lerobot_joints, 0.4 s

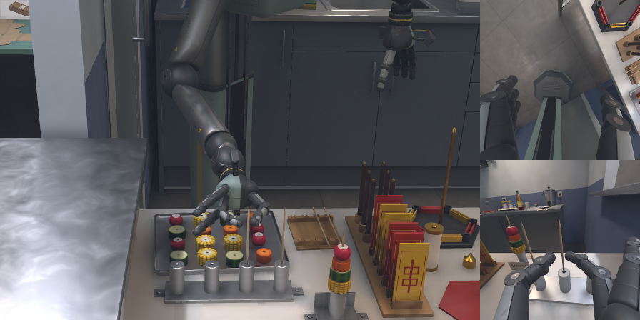R joints -15 22 24 82 20 -3 119, 474 -726 145, 70 -70 -10, -71 -71 -1, 14, tips 0 -17 145, 23 99 133, 0 15 147, -23 98 133. L joints 113 -2 -115 93 -63 21 -85, 481 -62 280, 0 0 -100, 0 -100 0, 126, tips 0 76 145, 23 -74 147, 0 -74 147, -23 -74 147. Torso joints 839. Base. Camera 1195 -1807 855, -52 75 -41, 82 57 2
{"right_j1.pos": -15.0, "right_j2.pos": 21.9, "right_j3.pos": 24.2, "right_j4.pos": 82.2, "right_j5.pos": 19.6, "right_j6.pos": -3.1, "right_j7.pos": 119.3, "right_grip.pos": 11, "right_thumb_x.pos": 0.0, "right_thumb_y.pos": -16.6, "right_thumb_z.pos": 144.8, "right_index_x.pos": 23.0, "right_index_y.pos": 98.5, "right_index_z.pos": 132.7, "right_middle_x.pos": 0.0, "right_middle_y.pos": 15.4, "right_middle_z.pos": 146.5, "right_ring_x.pos": -23.0, "right_ring_y.pos": 98.4, "right_ring_z.pos": 132.8, "left_j1.pos": 112.7, "left_j2.pos": -1.5, "left_j3.pos": -115.4, "left_j4.pos": 93.2, "left_j5.pos": -62.7, "left_j6.pos": 21.2, "left_j7.pos": -85.2, "left_grip.pos": 100, "left_thumb_x.pos": 0.0, "left_thumb_y.pos": 75.7, "left_thumb_z.pos": 144.9, "left_index_x.pos": 23.0, "left_index_y.pos": -74.1, "left_index_z.pos": 146.5, "left_middle_x.pos": 0.0, "left_middle_y.pos": -74.1, "left_middle_z.pos": 146.5, "left_ring_x.pos": -23.0, "left_ring_y.pos": -74.1, "left_ring_z.pos": 146.5, "t1.pos": 839.0, "forward.pos": 0.0, "left.pos": 0.0, "turn_left.pos": 0.0}

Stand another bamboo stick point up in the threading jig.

{"right_j1.pos": -19.8, "right_j2.pos": 20.2, "right_j3.pos": 24.3, "right_j4.pos": 102.4, "right_j5.pos": 13.9, "right_j6.pos": -33.4, "right_j7.pos": 118.1, "right_grip.pos": 11, "right_thumb_x.pos": 0.0, "right_thumb_y.pos": -16.2, "right_thumb_z.pos": 144.7, "right_index_x.pos": 23.0, "right_index_y.pos": 101.8, "right_index_z.pos": 129.8, "right_middle_x.pos": 0.0, "right_middle_y.pos": 14.5, "right_middle_z.pos": 146.5, "right_ring_x.pos": -23.0, "right_ring_y.pos": 101.7, "right_ring_z.pos": 129.9, "left_j1.pos": 112.6, "left_j2.pos": -1.6, "left_j3.pos": -115.5, "left_j4.pos": 93.0, "left_j5.pos": -62.7, "left_j6.pos": 21.3, "left_j7.pos": -85.3, "left_grip.pos": 100, "left_thumb_x.pos": 0.0, "left_thumb_y.pos": 75.8, "left_thumb_z.pos": 144.8, "left_index_x.pos": 23.0, "left_index_y.pos": -74.1, "left_index_z.pos": 146.5, "left_middle_x.pos": 0.0, "left_middle_y.pos": -74.1, "left_middle_z.pos": 146.5, "left_ring_x.pos": -23.0, "left_ring_y.pos": -74.1, "left_ring_z.pos": 146.5, "t1.pos": 839.1, "forward.pos": 0.0, "left.pos": -0.1, "turn_left.pos": 0.0}
